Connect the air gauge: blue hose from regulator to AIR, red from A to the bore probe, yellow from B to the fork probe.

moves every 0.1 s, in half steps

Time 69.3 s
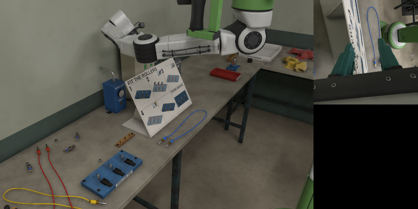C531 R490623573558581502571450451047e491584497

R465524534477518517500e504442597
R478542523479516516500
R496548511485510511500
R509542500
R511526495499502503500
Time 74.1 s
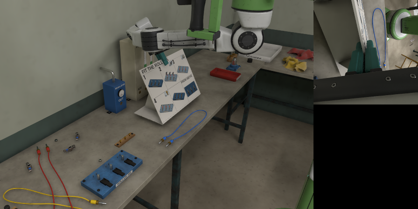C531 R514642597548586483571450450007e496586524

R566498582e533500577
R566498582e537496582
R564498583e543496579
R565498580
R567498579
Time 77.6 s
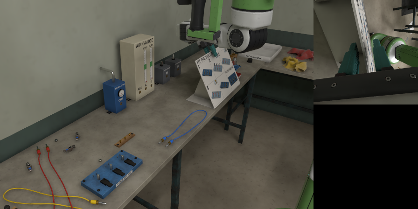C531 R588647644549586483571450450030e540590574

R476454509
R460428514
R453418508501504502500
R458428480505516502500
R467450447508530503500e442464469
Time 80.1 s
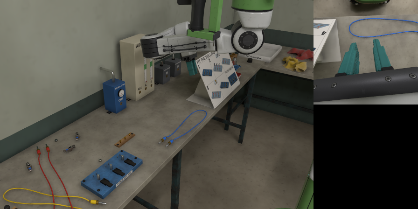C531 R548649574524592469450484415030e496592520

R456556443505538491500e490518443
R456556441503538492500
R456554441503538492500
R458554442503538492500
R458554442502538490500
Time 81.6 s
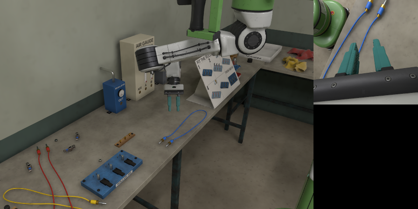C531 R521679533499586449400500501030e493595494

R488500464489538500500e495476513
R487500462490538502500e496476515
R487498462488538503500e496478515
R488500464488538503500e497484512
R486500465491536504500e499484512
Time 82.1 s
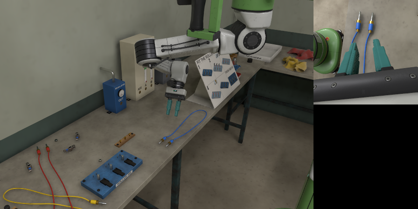C531 R518679524479581444406500535030e491590497

R486504465491536504500e499486512
R486510465491534504500e499490512
R486520469494526505500
R489526476497516503500
R494518487498508501500
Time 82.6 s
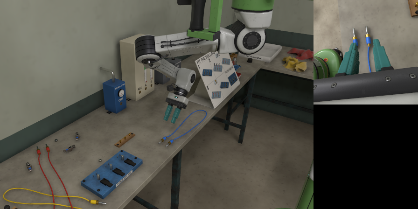C531 R514683515462576447418500558030e491589498

hold
R500500500
R500500500
hold
R498510496
R491526489
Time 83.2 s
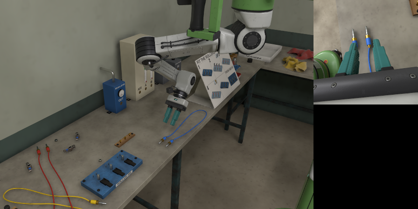C531 R514686514462576447419500559030e491589498

R484546483
R479558479500498500500
R481558478
R485546482e509538472
R491536489e510538469
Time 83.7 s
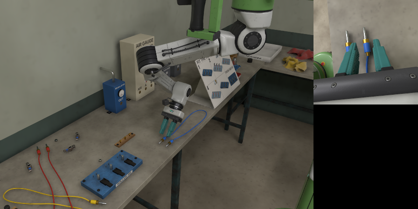C531 R509699509463576447418501558030e493597494

R494530492
R495520494
R498510496
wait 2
R500498500500500500470
hold
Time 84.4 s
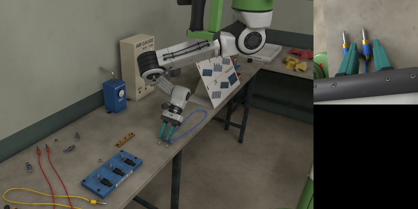C531 R508703508462576447418500558030e494601491

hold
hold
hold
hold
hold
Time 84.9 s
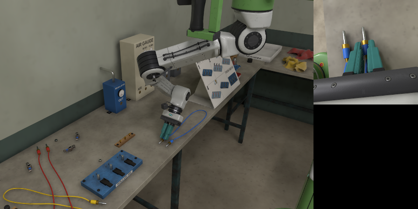C531 R508702508463576447418500558013e494601491

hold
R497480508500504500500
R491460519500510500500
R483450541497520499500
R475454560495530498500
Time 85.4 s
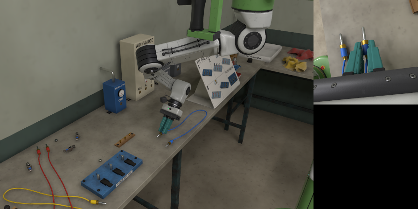C531 R506695514458576450425501566013e493596494

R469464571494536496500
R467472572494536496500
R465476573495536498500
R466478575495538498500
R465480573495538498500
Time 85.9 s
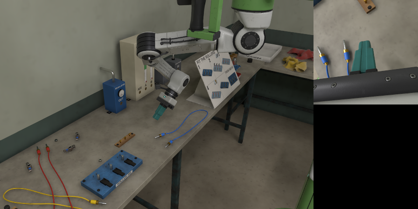C531 R497688533445575462451508587000e492588507

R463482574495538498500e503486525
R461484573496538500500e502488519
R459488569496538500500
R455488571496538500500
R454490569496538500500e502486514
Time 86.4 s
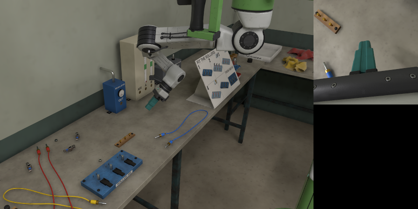C531 R486685552436574479482512598000e493583515

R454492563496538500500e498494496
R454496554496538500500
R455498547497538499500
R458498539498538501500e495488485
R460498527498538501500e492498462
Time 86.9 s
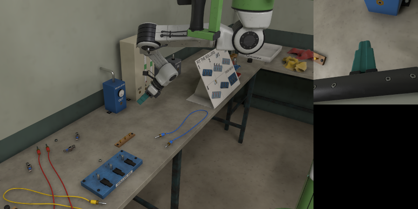C531 R474684565432573499516516597000e492580514

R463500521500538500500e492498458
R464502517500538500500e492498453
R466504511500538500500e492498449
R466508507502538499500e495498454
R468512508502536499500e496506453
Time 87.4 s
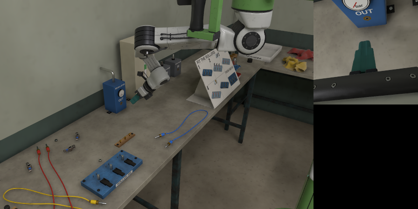C531 R465685568435573522548516586000e491580502

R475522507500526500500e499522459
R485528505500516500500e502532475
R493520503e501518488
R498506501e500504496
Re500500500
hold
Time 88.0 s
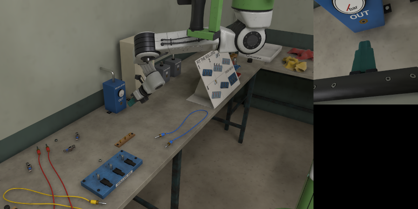C531 R462690569438573528556516581000e491585497

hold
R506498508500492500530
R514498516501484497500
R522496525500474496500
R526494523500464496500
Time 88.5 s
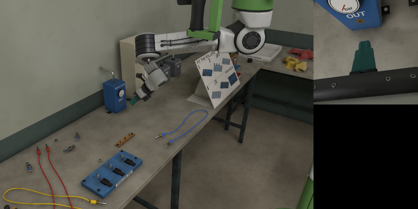C531 R465689573436574520545515588001e491586501

R532492516501460497500
R536492501501460497500
R537488481501460497500
R540488462501460497500
R542486437502460499500e499504487
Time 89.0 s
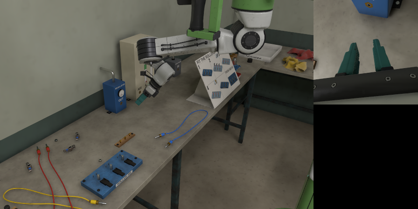C531 R475686568435576497511513599030e493591507

R546484418502460499500
R554484405503462501500
R558486401503460501500
R566492404503460503500
R573496410505460502500
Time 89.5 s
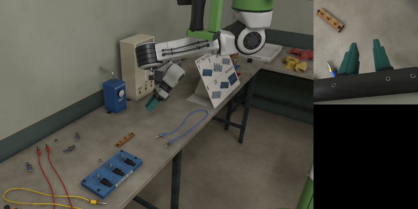C531 R490683545439576478476509597030e492594497

R580498415508460503500
R584502420508462503500
R587508425507462506500e516548473
R580516430507464506500e512532492
R557526446506474504500e508522499
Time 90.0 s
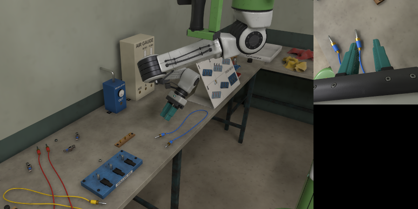C531 R511685525446576464446501584030e495604488

R529530463503484503500
R511520482
R504508494
hold
hold
hold
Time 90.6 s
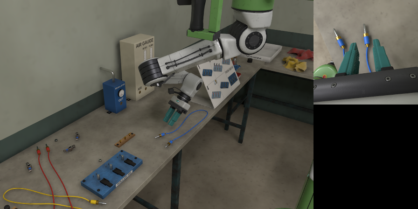C531 R513689522447576463442500582030e496607487

R491512495
R483528488
R476540482
R476542482
R478538486
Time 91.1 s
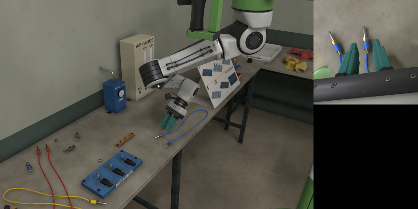C531 R509696519447576462442500582030e497608485

R487530491
R493524494
R493522494
R496514495
hold
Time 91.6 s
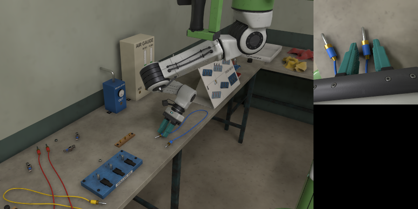C531 R506703517447576462442500582030e498610483

hold
R501500502500498500470
hold
hold
hold
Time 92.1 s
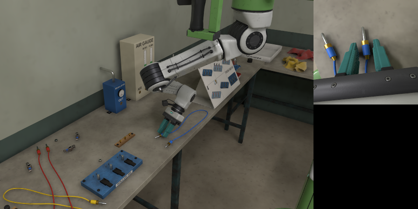C531 R506703517447576462441500581029e498610484

hold
hold
hold
hold
hold
hold
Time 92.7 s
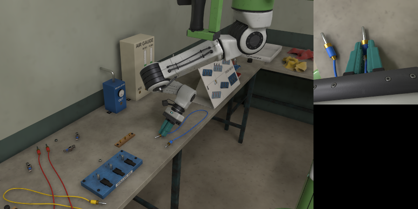C531 R506703517447576462441500581012e498610484

R496480506499504498500
R492460517499508498500
R485450540497518497500
R477452561495528498500
R470458575492532497500
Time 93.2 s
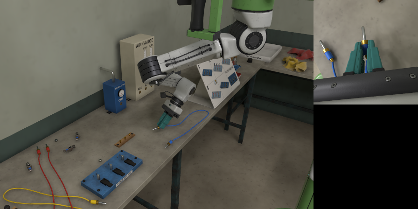C531 R503694525444576467452503588012e495603488

R470464579492534497500
R471472577493534499500
R473474572495532498500
R477480556495524498500
R485486540496516500500
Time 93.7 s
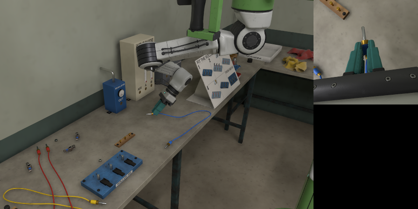C531 R496687543438576478478509597012e493594501

R492494521498510501500
hold
R500500500
hold
hold
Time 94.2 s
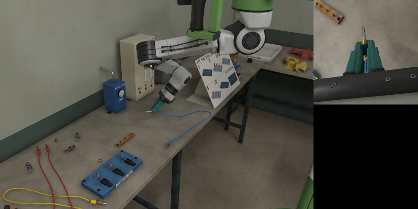C531 R495686546437575481482510598012e493593503

hold
hold
hold
hold
hold
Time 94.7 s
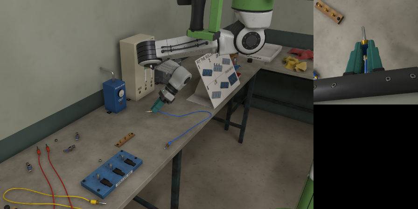C531 R495686546437575481482510598012e493593503

hold
hold
R490498516499508498500
R477496532497516499500
R464494551496526500500
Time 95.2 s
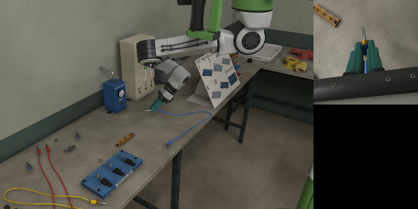C531 R493686549436575483487511599012e492592504

R456492562496534500500
R450492564496538500500
R449494561496538500500
R448496554496538502500e498466514
R446496545496540502500
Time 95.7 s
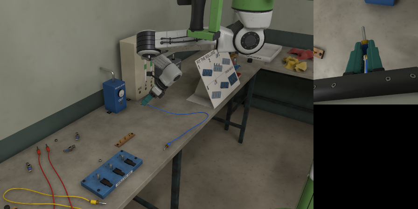C531 R480684564434575500519516597012e492585509

R444498532498540501500
R444500517500538500500
R445506505500538500500e493482461
R446512498500536500500e495506445
R460524499500526500500e497520455
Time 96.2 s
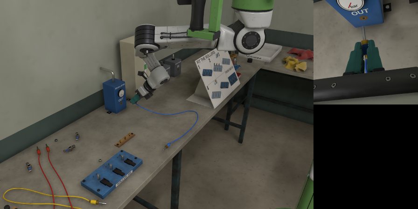C531 R466686569437574522550518585012e491580502

R475530498502516499500
R489520500
R497508499
R500500500500500500500
hold
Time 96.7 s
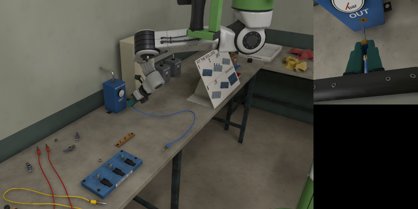C531 R462690569439575527556517581012e491583499

hold
hold
hold
hold
hold
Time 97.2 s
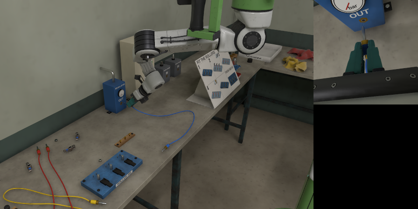C531 R462690569439575527556517581012e491583499

hold
hold
hold
hold
hold
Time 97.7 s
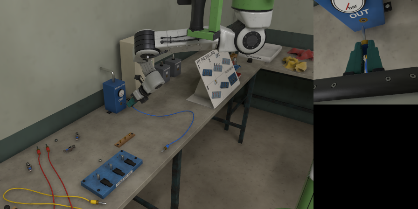C531 R462690569439575527556517581012e491583499

hold
hold
hold
hold
hold
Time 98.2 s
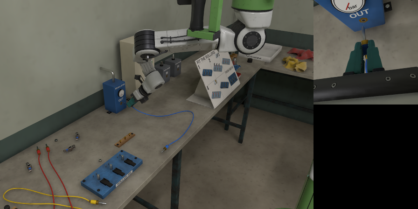C531 R462690569439575527556517581012e491583499

hold
hold
hold
hold
hold
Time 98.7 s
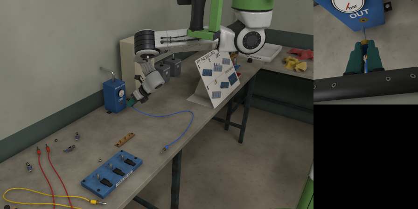C531 R462690569439575527556517581012e491583499

hold
hold
hold
hold
hold
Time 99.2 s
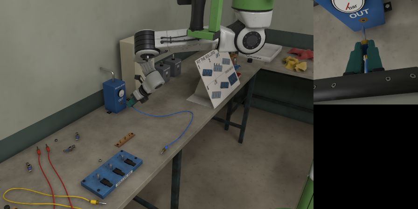C531 R462690569439575527556517581012e491583499

hold
hold
hold
hold
hold
